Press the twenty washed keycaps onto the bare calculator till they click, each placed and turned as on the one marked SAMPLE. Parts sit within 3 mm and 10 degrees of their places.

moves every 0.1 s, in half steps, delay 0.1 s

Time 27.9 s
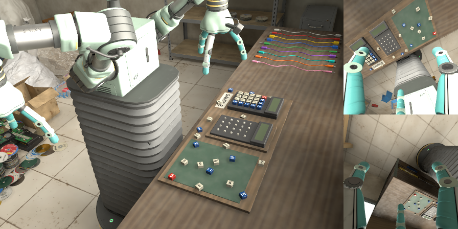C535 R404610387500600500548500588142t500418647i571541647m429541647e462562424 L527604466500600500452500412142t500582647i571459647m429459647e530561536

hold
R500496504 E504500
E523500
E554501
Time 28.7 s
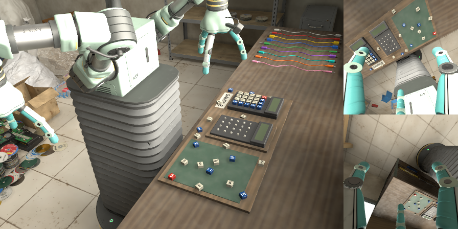C535 R404610387500600500548500588142t500418647i571541647m429541647e462562424 L528604467500600500452500412142t500582647i571459647m429459647e530561536

E573502
hold
hold
hold
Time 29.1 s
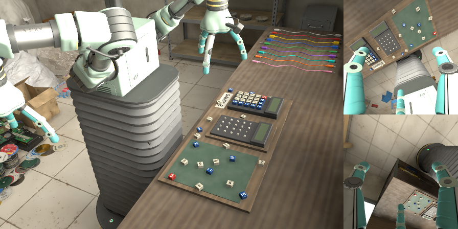C535 R404610388500600500548500588142t500418647i571541647m429541647e462562424 L528604467500600500452500412142t500582647i571459647m429459647e530561536

hold
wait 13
R497496504500502500500
R494496506499504503500
R491494505500508504500
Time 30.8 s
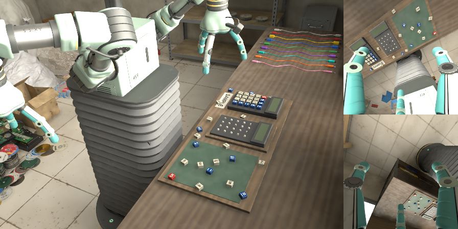C535 R404610388500600500548500588142t500418647i571541647m429541647e462562424 L528604467500600500452500412142t500582647i571459647m429459647e530561536

R488492507498514505500
R486490508499518507500
R482488510499522510500
R481486511498526513500
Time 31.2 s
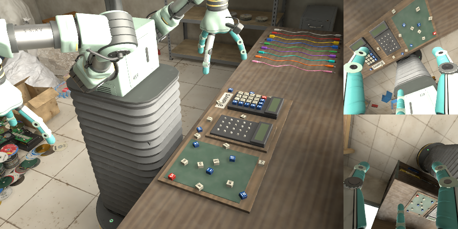C535 R401609388495600500557503582142t500418647i571541647m429541647e463564423 L528604467500600500452500412142t500582647i571459647m429459647e530561536

R476484511496530514500
R474480512495534516500e513538477
R474476514494536519500e512542475
R474472514492540523500
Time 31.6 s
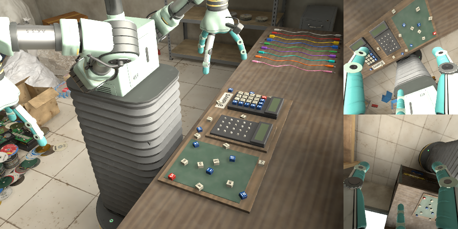C535 R397606390486599499571511570142t500418647i571541647m429541647e464569420 L528604467500600500452500412142t500582647i571459647m429459647e530561536

R475470516490544524500
R476464518487546526500
R478460519486548528500
R481456519482552530500e511562471
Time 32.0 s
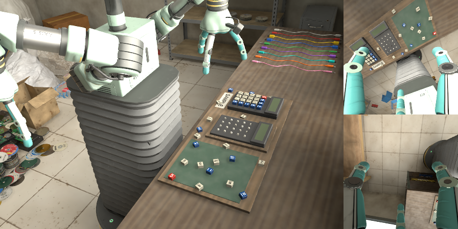C535 R393601392473596498582524551142t500418647i571541647m429541647e466576417 L528604467500600500452500412142t500582647i571459647m429459647e530561536

R485452519480554534500
R490446519476554536500
R497442520471554539500
R506438519466554542500
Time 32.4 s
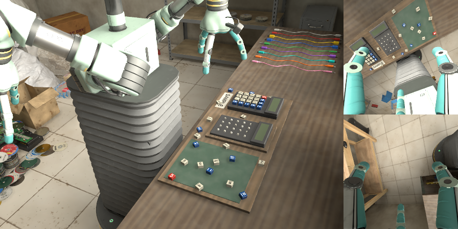C535 R391593394454589498587546521142t500418647i571541647m429541647e468586412 L528604467500600500452500412142t500582647i571459647m429459647e530561536

R515436519462554543500e503584471
R526436518458552548500e498588471
R535436515454550550500
R548436513449546553500
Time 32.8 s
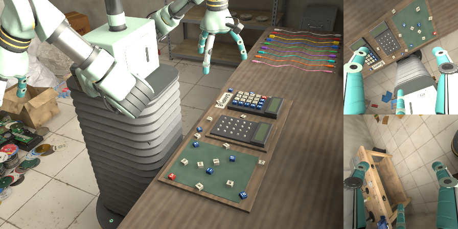C535 R394583397432573496572567483142t500418647i571541647m429541647e468599408 L528604467500600500452500412142t500582647i571459647m429459647e530561536

R561438512444542556500
R576442509440536558500
R588450507435530561500
R602460503433524562500
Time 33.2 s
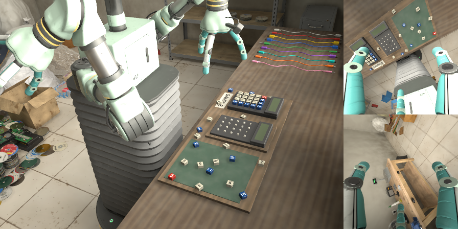C535 R405572398411546494542574447142t500418647i571541647m429541647e467614405 L528604467500600500452500412142t500582647i571459647m429459647e530561536

R615472501431516565500
R627486499429506566500
R637504496428496569500
R646524491429486571500
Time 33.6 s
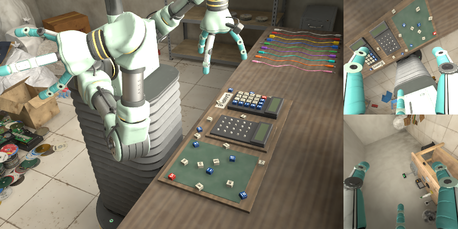C535 R424568397401506489513556418142t500418647i571541647m429541647e462631403 L528604467500600500452500412142t500582647i571459647m429459647e530561536

R651544488434476570500
R652566485441466576500
R646584484456460581500
R631594485476466593500
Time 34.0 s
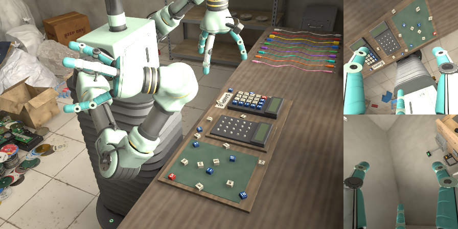C535 R449576394411460479509529405142t500418647i571541647m429541647e451647403 L528604467500600500452500412142t500582647i571459647m429459647e530561536

R608586493497490607500e369566494
R583562505510520613500e361542492
R566538516513548611500e365518492
R562520525507564605500e377498492
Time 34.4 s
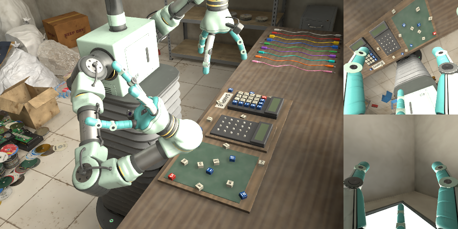C535 R466587394449416480488530405142t500418647i571541647m429541647e429656401 L527604467500600500452500412142t500582647i571459647m429459647e530561536

R566514530498572601500e389484492
R575518532490574599500e394474494
R583530530482572596500e401464495
R587548530476570598500e405456497
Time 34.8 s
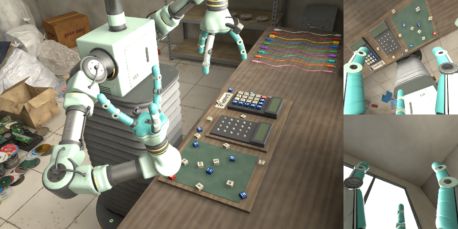C535 R481590399503400495436502423142t500418647i571541647m429541647e411652400 L528604467500600500452500412142t500582647i571459647m429459647e530561536

R591568528467566598500e410450499
R589590529461560599500e416444500
R586610528454554598500e425438500
R577628533446546598500e434430500
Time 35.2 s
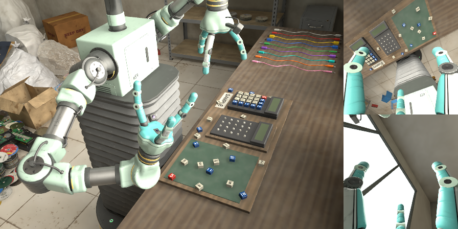C535 R495603403549413504426456449142t500418647i571541647m429541647e397644400 L527604467500600500452500412142t500582647i571459647m429459647e530561536

R567644539438534595500e445432500
R551638552431514581500e463444500
R535600560437492552500e489470497
R525550566451474522500e517496493
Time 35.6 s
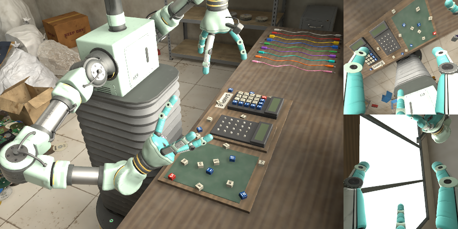C535 R506627412583450524453413483142t500418647i571541647m429541647e390635400 L527604467500600500452500412142t500582647i571459647m429459647e530561536

R520508569465460503500e540514490
R518490575472454495500e551522488
R517486577475450496500e561522487
R517490577474448498500e568518486
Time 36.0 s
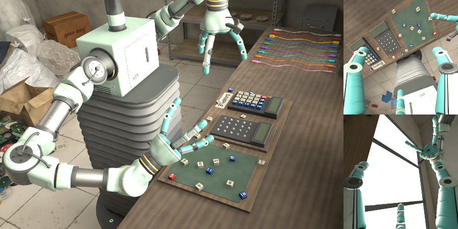C535 R509627422575454548455412486142t500418647i571541647m429541647e396637398 L528604467500600500452500412142t500582647i571459647m429459647e530561536

R517498577472448504500
R516506575468450508500
R514516572465452515500
R512524568460454519500
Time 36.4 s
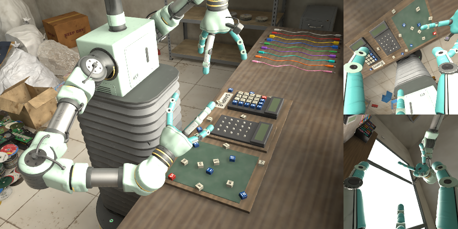C535 R511628435558466574461408489142t500418647i571541647m429541647e407638396 L528604467500600500452500412142t500582647i571459647m429459647e530561536

R508534564458458523500
R504540557453460526500
R499546548449464528500
R495550537448468531500e554460491
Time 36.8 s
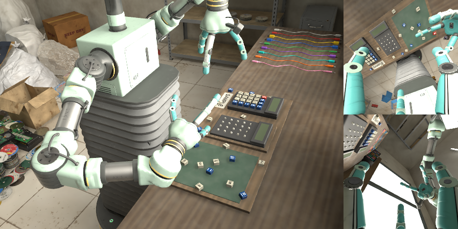C535 R512635445542493591475403504142t500418647i571541647m429541647e417635394 L528604467500600500452500412142t500582647i571459647m429459647e530561536

R491554525447474532500e548454492
R487556514445478532500e542450493
R483556502443482533500e538452495
R481554490440484533500e537448496
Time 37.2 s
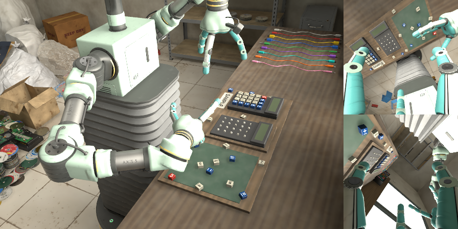C535 R509647447525531592492406534142t500418647i571541647m429541647e423627393 L528604467500600500452500412142t500582647i571459647m429459647e530561536

R481550478440490533500
R484544466442494532500
R483538457444498531500
R484532450445502528500
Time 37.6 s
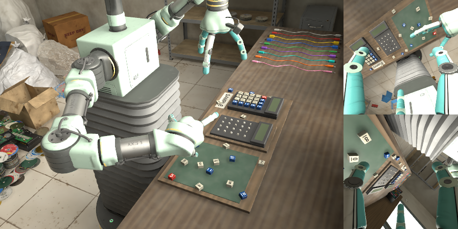C535 R506655442515559579504419559142t500418647i571541647m429541647e427620393 L528604467500600500452500412142t500582647i571459647m429459647e530561536

R485526444445506525500e517450502
R487518439447510524500e515448503
R488512436448512522500e514450504
R489506433450514521500e512452505
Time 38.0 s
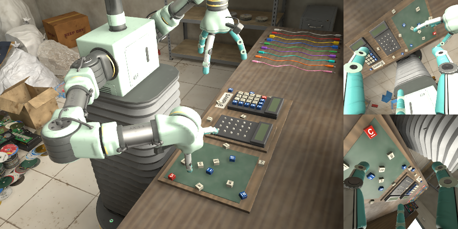C535 R504660430508583555518444581142t500418647i571541647m429541647e429612393 L528604467500600500452500412142t500582647i571459647m429459647e530561536

R489498433453514519500
R490492435456516515500
R491488437459516513500
R490486440460516510500
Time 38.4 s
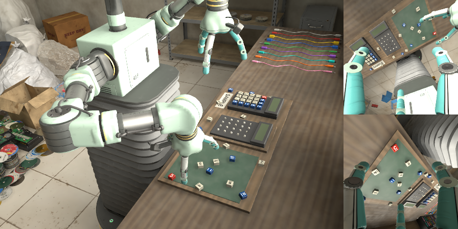C535 R502660420504593536529465589142t500418647i571541647m429541647e429605394 L528604467500600500452500412142t500582647i571459647m429459647e530561536

R492484443465516510500
R492482447468516508500
R493480454470516507500
R493480458473514505500
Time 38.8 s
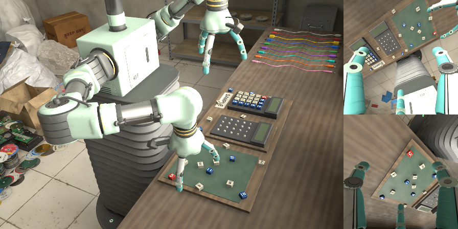C535 R501658410502598517538483591142t500418647i571541647m429541647e430601395 L528604467500600500452500412142t500582647i571459647m429459647e530561536

R493480463475512504500
R493482467479510503500
R495484473483510502500
R494486481487508500500
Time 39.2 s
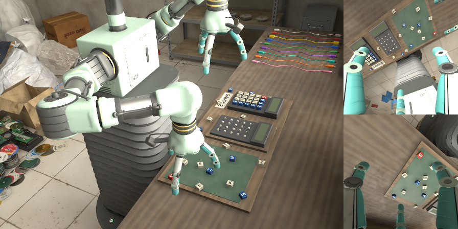C535 R500655403500600505544495590142t500418647i571541647m429541647e430598395 L528604467500600500452500412142t500582647i571459647m429459647e530561536

R495488487489506501500
R496490493e504490503
R498494496496502500500e504490503
hold
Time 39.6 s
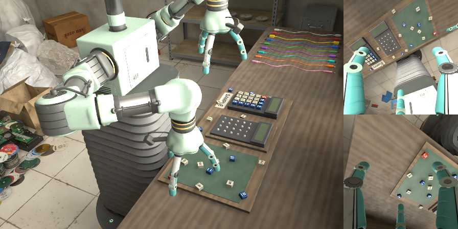C535 R500654401500600500547500588142t500418647i571541647m429541647e429596396 L528604467500600500452500412142t500582647i571459647m429459647e530561536

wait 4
R497496504
R498494505
R497494506
R498494505
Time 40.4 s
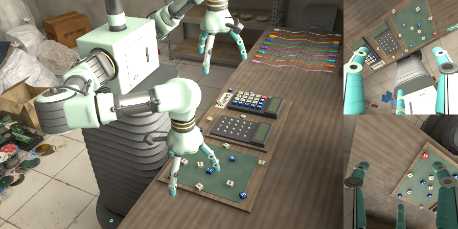C535 R500654401500600500547500588142t500418647i571541647m429541647e429595396 L528604467500600500452500412142t500582647i571459647m429459647e530561536

hold
hold
R514496529t500505500i496498500m504498500 L512512523500508500500t500495500i495503500m505503500
R525494555t500512500i490494500m510494500 L529526545500516500500t500488500i489506500m511506500
R538494577i490494500m510494500 L549546573500526500500t500488500i490506500m510506500
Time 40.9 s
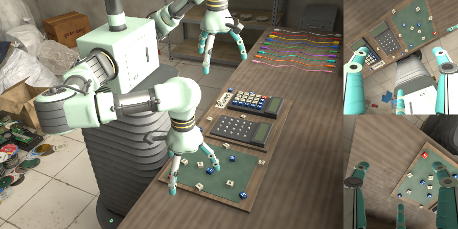C535 R500654403500600500547500588142t500421647i569540647m431540647e431595396 L528605468500600500451500413142t500579647i568461647m432461647e532562538

R541494580t500510500i491495500m509495500 L565558594498534501500t500490500i491505500m509505500
R531496561t500507500i491495500m509495500 L573566604500538500500t500494500i491506500m509506500
R516500534t500506500i491495500m509495500 L575568607500540500500t500495500i490506500m510506500
Rt500505500i491495500m509495500 L572570607500540500500t500495500i490506500m510506500
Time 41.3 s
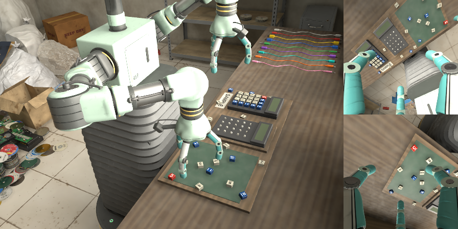C535 R507653414500600500547500588115t500434647i556533647m444533647e438594397 L539614482500600500436500424114t500566647i556468647m444468647e545567554

Rt500506500i491495500m509495500 L571570605500540500500t500494500i490505500m510505500
Rt500507500i491495500m509495500 L572570607500540500500t500493500i490505500m510505500
Rt500508500i491494500m509494500 L575570607500540500500t500492500i490506500m510506500
Rt500508500i490494499m510494499 L576570609500540500500t500491500i490506500m510506500
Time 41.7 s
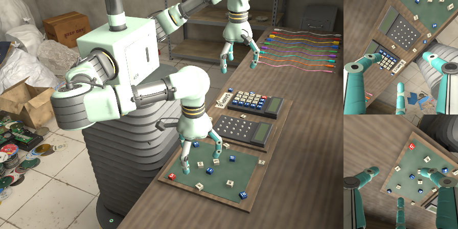C535 R507654414500600500547500588094t500441647i546526647m454526647e438594397 L551626499500600500420500440091t500559647i544474647m456474647e553574572

Rt500508500i490494495m510494495 L576570609500540500500t500491500i490506500m510506500
Rt500508500i490494491m510494491 L573570608500540500500t500491500i489506500m511506500
Rt500508500i489494487m511494487 L575570607502540499500t500491500i489506500m511506500
Rt500511494i490495490m510495490 L572570607502540499500t500488500i489506500m511506500
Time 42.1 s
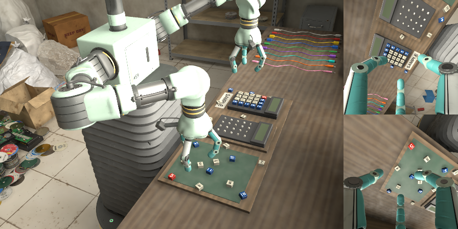C535 R507654415500600500547500588067t500451647i533519641m467519641e438594397 L563637516500600499409500459066t500548647i532481647m468481647e557582589

Rt500512490i491495494m509495494 L571566600502538499500t500488500i489507500m511507500
Rt500512487i491495498m509495498 L549548573500528500500t500487500i495503500m505503500
Rt500512490i495497499m505497499 L528528542t500487500i495503500m505503500
Rt500509495i495497500m505497500 Lt500487500i496502500m504502500
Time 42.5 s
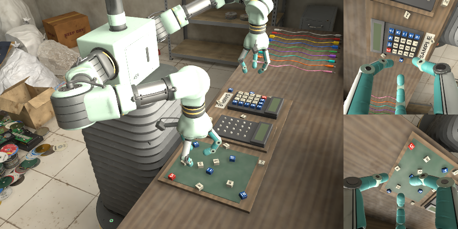C535 R507654415500600500547500588041t500466636i522513633m478513633e438594397 L574648531500600500403500478040t500533647i522487647m478487647e557588600

Rt500507498 Lt500497499i494504498m506504498
Rt500505500 Lt500490496i484509493m516509493
Rt500504500 Lt500496499i496502499m504502499
Rt500504500 Lt500489497i491505496m509505496
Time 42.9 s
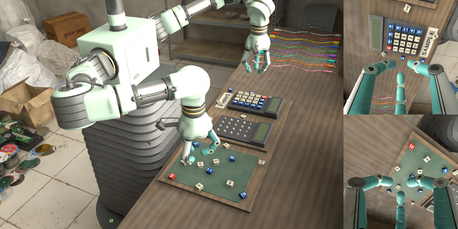C535 R507654414500600500547500588030t500475633i519511633m481511633e438594397 L575649531500600500402500479018t500523645i512493644m488493644e557588600

Rt500504499i498499499m502499499 Lt500502502i508495503m492496503
Rt500505498i495497497m505497497 Lt500502502
Rt500501500i500500499m500500499 L498498501
Ri501501501m499501501
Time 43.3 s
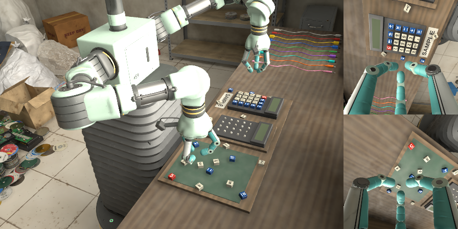C535 R507654415500600500547500588022t500480632i516509631m484509631e438594397 L575649532500600500402500479023t500521646i516490646m484491646e557588600

hold
hold
Ri501500500m499500500
R496498500 L496496502
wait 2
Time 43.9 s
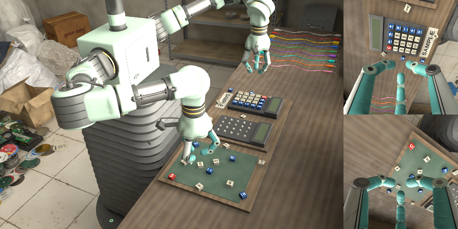C535 R507654414500600500547500588026t500479633i518510633m482510633e438595397 L574649531500600500402500479027t500522647i519489646m482490646e557588600

R498496501 L496496502
hold
hold
L500522512500510500500
L502550524500520500500
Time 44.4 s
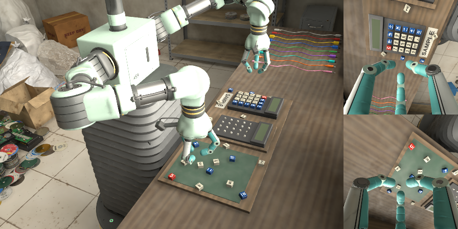C535 R507653414500600500547500588026t500479633i518510633m482510633e438594397 L574650532500600500402500481027t500522647i519489646m482490646e557588600

L505584538500532500500
L507604546500540500500
L508620553500546500500
L507618551500544500500
